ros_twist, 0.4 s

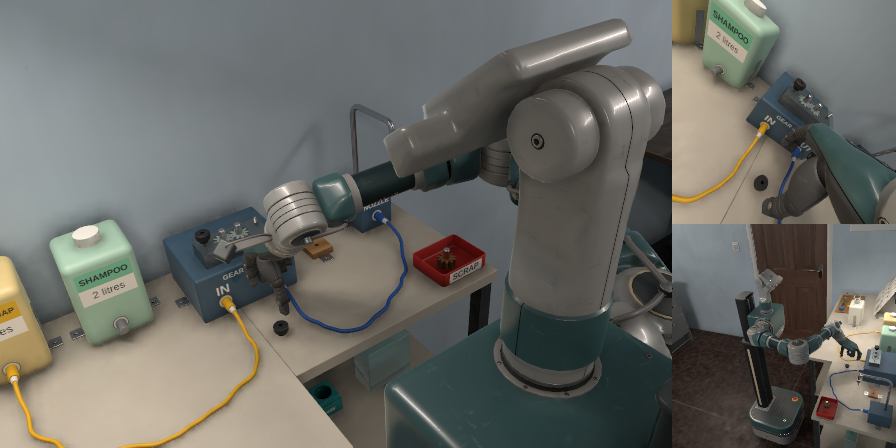R 563 15 887, 0 -1 -100, 100 -1 0, 79, tips 15 0 125, 24 94 126, 6 94 125, -10 40 66, -22 39 59. Base. Camera -149 300 1491, 73 -43 -54, -55 -83 -7

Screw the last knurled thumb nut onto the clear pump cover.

twist: {linear: {x: -0.020, y: -0.007, z: -0.072}, angular: {x: 0.00, y: -0.01, z: 0.22}}
gripper: {position: 0.079}
thumb: {thumb_x: 0.000, thumb_y: 0.000, thumb_z: 0.000}
index: {index_x: 0.000, index_y: 0.000, index_z: 0.000}
middle: {middle_x: 0.000, middle_y: 0.000, middle_z: 0.000}
ring: {ring_x: 0.000, ring_y: 0.000, ring_z: 0.000}
little: {little_x: 0.000, little_y: 0.000, little_z: 0.000}
cmd_vel: {linear: {x: 0.000, y: 0.000}, angular: {z: 0.000}}
